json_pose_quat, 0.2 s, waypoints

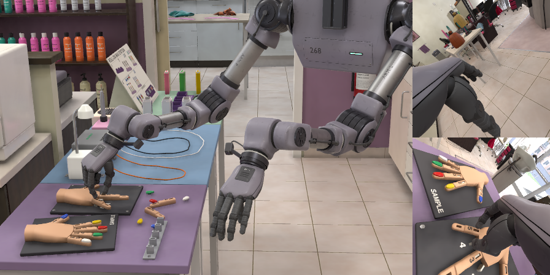R 535 -526 54, -2 -9 -100, 97 -25 0, 11, tips 15 28 124, 22 65 126, 5 43 74, -11 40 66, -27 38 59. L 675 17 139, 14 -4 -99, -99 -11 -14, 96, tips 15 12 123, 26 -105 124, 5 -106 125, -16 -106 122, -40 -102 103. Base. Camera 1730 704 739, -78 -55 -30, -57 82 -2
{"right": {"position": [0.535, -0.526, 0.054], "rotation": [0.029, 0.791, 0.610, -0.035], "gripper": 0.011, "thumb": [0.015, 0.028, 0.124], "index": [0.022, 0.065, 0.126], "middle": [0.005, 0.043, 0.074], "ring": [-0.011, 0.040, 0.066], "little": [-0.027, 0.038, 0.059]}, "left": {"position": [0.675, 0.017, 0.139], "rotation": [0.033, -0.741, 0.668, -0.065], "gripper": 0.096, "thumb": [0.015, 0.012, 0.123], "index": [0.026, -0.105, 0.124], "middle": [0.005, -0.106, 0.125], "ring": [-0.016, -0.106, 0.122], "little": [-0.040, -0.102, 0.103]}, "base": [0.000, 0.000, 0.000]}

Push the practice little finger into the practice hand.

{"right": {"position": [0.529, -0.531, 0.047], "rotation": [0.016, 0.791, 0.609, -0.051], "thumb": [0.014, 0.028, 0.124], "middle": [0.005, 0.043, 0.073]}, "left": {"position": [0.675, 0.017, 0.138]}}
